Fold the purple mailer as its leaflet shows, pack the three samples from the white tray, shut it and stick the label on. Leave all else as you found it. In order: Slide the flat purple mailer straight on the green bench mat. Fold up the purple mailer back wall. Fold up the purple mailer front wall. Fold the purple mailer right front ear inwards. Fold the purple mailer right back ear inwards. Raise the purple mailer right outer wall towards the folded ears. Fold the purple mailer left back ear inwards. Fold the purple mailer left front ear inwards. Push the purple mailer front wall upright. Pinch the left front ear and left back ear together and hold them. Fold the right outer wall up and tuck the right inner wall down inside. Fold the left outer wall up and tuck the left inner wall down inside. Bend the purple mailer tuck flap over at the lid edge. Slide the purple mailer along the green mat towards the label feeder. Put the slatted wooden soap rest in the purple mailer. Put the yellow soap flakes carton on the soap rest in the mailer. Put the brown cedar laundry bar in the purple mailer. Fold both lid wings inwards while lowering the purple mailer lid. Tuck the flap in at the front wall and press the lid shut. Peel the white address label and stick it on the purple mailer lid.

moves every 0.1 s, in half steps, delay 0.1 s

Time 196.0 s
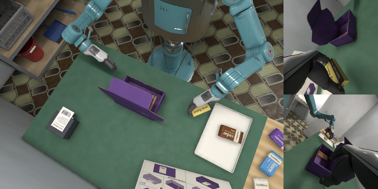C571 R440702354521597484577474441063t516508625i521586625m504586625e416696435 L549716300509597480592499540087t515504625i521400626m504403625e621696358

L439494509500462502500
L439494509500462500500
L439494511500462500500
L437494510500462500500
L439496509500462500500
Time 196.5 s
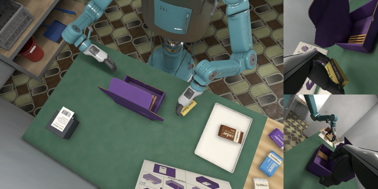C571 R440702354521597484577474441063t516508625i521586625m504586625e416696435 L533714303515598484572500569087t515504625i522400626m504403625e604700353

L439496509500462500500
L441496509500466500500
L447494508498470500500
L464496505498478500500
L485498501500490500500
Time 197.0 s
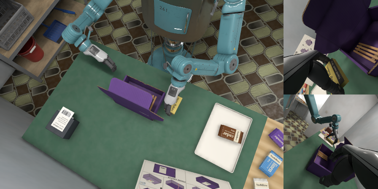C571 R440702354521597484577474441063t516508625i521586625m504586625e416696435 L518713305520597489547500588087t515504625i522400626m504403625e582701351

hold
hold
L498500502
L480502506
L459504512
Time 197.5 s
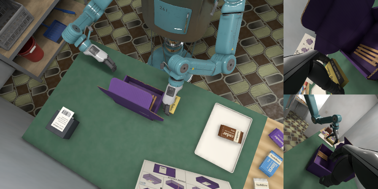C571 R440702354521597484577474441063t516508625i521586625m504586625e416696435 L517713306520597490545500589087t515504625i522400626m504403625e579701351

L433506520
R500500500 L416506524e435484500
L405506526t501491502i499503501e439466488
L407510527e441462491
L424526522e448482504
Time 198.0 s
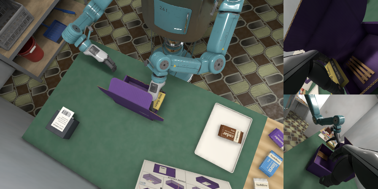C571 R440702354521597484577474441063t516508625i521586625m504586625e416696435 L497715311520597490545500589087t515504625i521400626m504403625e566697350

L444542516
L470560508
L491570504
L502564500
L502548498
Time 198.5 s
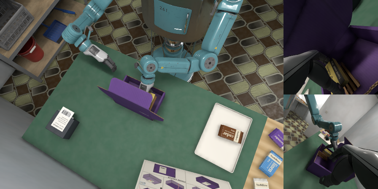C571 R440702354521597484577474441063t516508625i521586625m504586625e416696435 L487729315520597490545500589088t516504625i521400626m504403625e558698354

L500534500
L500526500
L500524500
L500520500t499491501m500506501
L500512500
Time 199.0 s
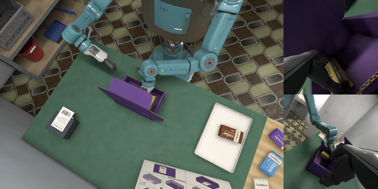C571 R440702354521597484577474441063t516508625i521586625m504586625e416696435 L487737314520597490545500589088t516504625i521400626m504403625e559702356

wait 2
Lt499493501i500503501m500504500
Lt500498500i500501500m500501500
Lt500501500i500499500m500499500
Lt500501500m500498500
Lt500501500i500498499m500498500
Lt500501500m500497500
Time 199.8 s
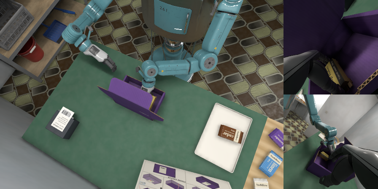C571 R440702354521597484577474441063t516508625i521586625m504586625e416696435 L487738314520597490545500589091t515507624i521400626m504402626e559702356

Lt500502500m500497500
hold
Li501497499
hold
Li501496499
Lt501499500i500496499
Li500496499
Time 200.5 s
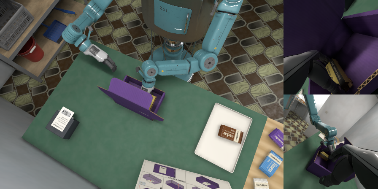C571 R440702354521597484577474441063t516508625i521586625m504586625e416696435 L487738314520597490545500589095t515510624i521399626m504399626e559702356

Li500499500
Lt500502500m500497500
Li500499500m500496500
hold
hold
Lt500501500
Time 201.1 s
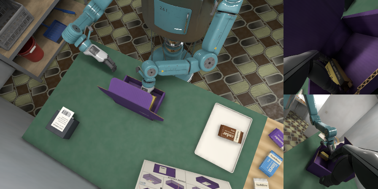C571 R440702354521597484577474441063t516508625i521586625m504586625e416696435 L487738314520597490545500589096t516511623i521397625m504395626e559702356

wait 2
Lm500500499
L500498500
L500484500
L500466500i500498499
L500446500
L502430500
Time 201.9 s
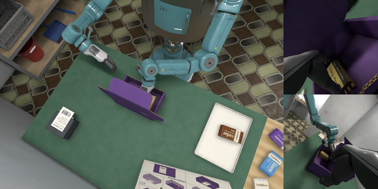C571 R440702354521597484577474441063t516508625i521586625m504586625e416696435 L487733314520597490545500589096t516511623i521398625m504395625e559701356

L519420496e507470475
L541420488e527468466
L571444479e561472461
L593470473e586486468
L604486469e596498480
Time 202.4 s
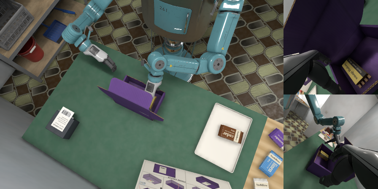C571 R440702354521596484577474441063t516508625i521586625m504586625e416696435 L498716311520597489545501589096t516511623i521399626m504395625e565694348

L606492468
L605496465500498498500
L603502463501498496500
L601510461499496496500
L600514458499496496500
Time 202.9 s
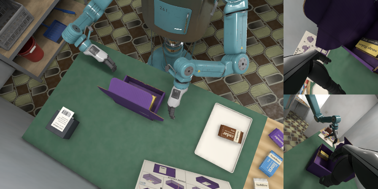C571 R440702354521596484576474441063t516508625i521586625m504586625e416696435 L526714302521597490544500590096t516511623i521399626m504395625e590694346

L598516456499496496500
L599516454499496496500
L600518456499494496500
L600516456
L598516456498496498500
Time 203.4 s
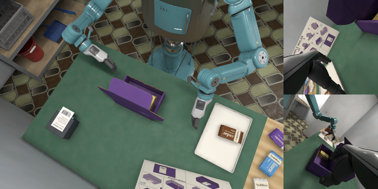C571 R440702354521596484577474441063t516508625i521586625m504586625e416696435 L552719290525596490541499591096t516511623i521399626m504395625e610692350

L598516456497496495500
L600518458497494495500
L600516456499494496500
L598516456499496496500
L593516459496496497500
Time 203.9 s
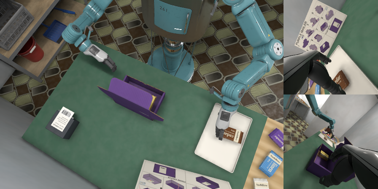C571 R440702354521596484577474441063t516508625i521586625m504586625e416696435 L579723278529595489537499593096t516511623i521399626m504395625e625687356

L577512468498496498500
L556508476498498498500
L527504487
L509502496
hold
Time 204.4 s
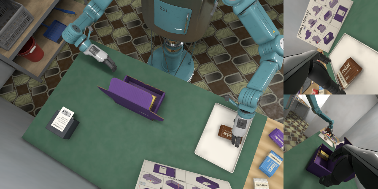C571 R440702354521597484577474441063t516508625i521586625m504586625e416696435 L594725272530595488535500594096t516511623i521399626m504395625e630684359

hold
Lt499496501i500501499m500506500
hold
Lt500494501m500506500
Lt500494500m500504500
hold
Li501495498
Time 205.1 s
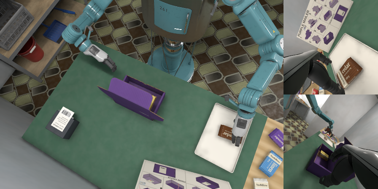C571 R440702354521597484577474441063t516508625i521586625m504586625e416696435 L594725272530595488535500594086t515505625i521404627m504402625e630684359

Lt500497501i500495499m500502501
Lt500501500i500494498m501500500
L500510500t500501500i500497498
L500528500500502500500m500499500
L500542500500504500500
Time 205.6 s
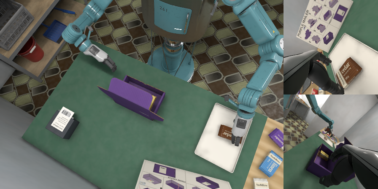C571 R440702354521597484577474441063t516508625i521586625m504586625e416696435 L594727272530595488535500594084t515503624i521403627m505404625e630685359

L500546500500504500500
L498542500
L498538500t500499500i501492498
L500534500t500494501i500495499m500502500
L500530500t500490501i500499500m500503500
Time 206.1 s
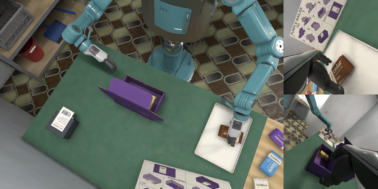C571 R440702354521597484577474441063t516508625i521586625m504586625e416696435 L594738272530595488537500593085t515502624i521401626m504403625e629688360

L500522500t500489501i500504501m500504500
L500510500i500504501
Lt500509499i500501499m500498500
Lt500511499i500498498
Lm500497500
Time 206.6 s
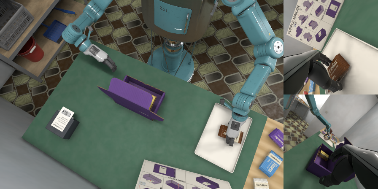C571 R440702354521597484577474441063t516508625i521586625m504586625e416696435 L594742272530595488537500593076t515497625i521404627m504406625e628690360

Lt500498499i500501499m500505500
L500500500t500497500i500505500m500505500
Lt500496500i500506500m500505500
Lt500496500i500506500m500505500
Li500506500m500505500
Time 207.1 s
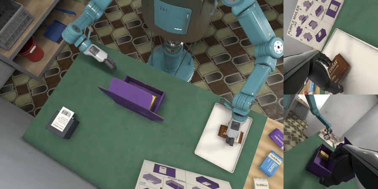C571 R440702354521597484577474441063t516508625i521586625m504586625e416696435 L594742272530595488537500593074t515498625i521408625m504410625e628690360

Lt500496500i500506500m500505500
Lt500496500i500506500m500505500
Lt500496500i500506500m500500499
Lt500496500i500506500m500499500
Lt500498500i500502500m500501500
Lt500493500i500505500m500504500
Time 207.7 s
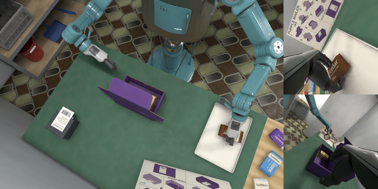C571 R440702354521597484577474441063t516508625i521586625m504586625e416696435 L594742272530595488537500593062t515493625i521416625m504414625e628690360

Lt500487500i500508500m500506500
Lt501485499i500510499m500505499
Lt501485499i500511499m500506499
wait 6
L500490500
L500472500
L500450500
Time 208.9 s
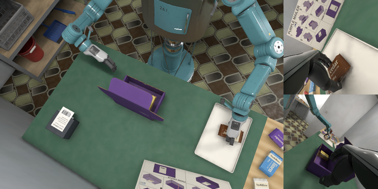C571 R440702354521597484577474441063t516508625i521586625m504586625e416696435 L594740272530595488537500593059t516491625i521417625m504417625e628690360

L500436500
L496424501500502500500
L491408504500506500500
L477416512500516500500
L459444521500526500500
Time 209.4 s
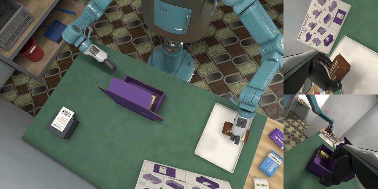C571 R440702354521597484577474441063t516508625i521586625m504586625e416696435 L592721272530594486540501592059t516491625i521417625m504417625e631684359

L444472526502534500500
L442488527502536500500
L442496527500538500500e500494498
L442498527500538500500
L442496527500538500500
